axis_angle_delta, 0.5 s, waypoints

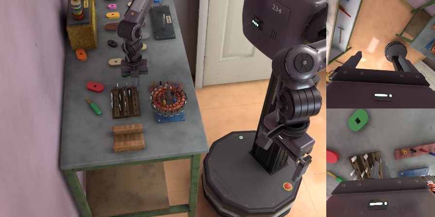R 452 -364 58, 0 0 -100, -86 51 0, 10. L 460 407 468, 0 0 -100, 0 -100 0, 110. Base. Camera 952 705 1269, -33 -56 -76, -85 53 -3

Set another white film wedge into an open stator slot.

right position: 0.0 0.0 -1.4; rotation: 0.07 -0.23 -0.97 0.1
left position: 0.0 0.0 0.0
base: 0.0 0.0 0.0
